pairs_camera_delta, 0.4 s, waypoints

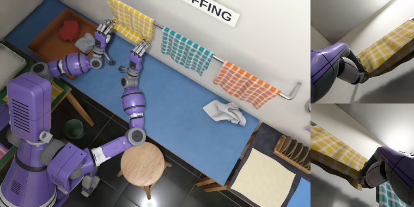R -55 -298 1220, 55 -83 5, -13 -15 -98, 0, tips 13 42 124, 21 49 125, 3 47 125, -12 47 122. L -216 -402 1261, 55 -83 5, 13 15 98, 0, tips 13 -41 124, 22 -48 125, 4 -49 126, -13 -47 122. Base. Camera 2126, 1 -35 -93

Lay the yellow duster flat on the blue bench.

R: position x=-19 y=+25 z=-12 rotation rx=-7.9 ry=-5.3 rz=+1.9 thumb thumb_x=+7 thumb_y=+36 thumb_z=-20 index index_x=-3 index_y=-22 index_z=-11 middle middle_x=+3 middle_y=-12 middle_z=-7 ring ring_x=+0 ring_y=+0 ring_z=+0 | L: position x=-21 y=+23 z=-19 rotation rx=-7.9 ry=-5.2 rz=+1.9 grip=+1 thumb thumb_x=+7 thumb_y=-38 thumb_z=-21 index index_x=-4 index_y=+21 index_z=-11 middle middle_x=+1 middle_y=+12 middle_z=-7 ring ring_x=+0 ring_y=+0 ring_z=+0 | base forward=+0 left=+0 turn_left=+0.0
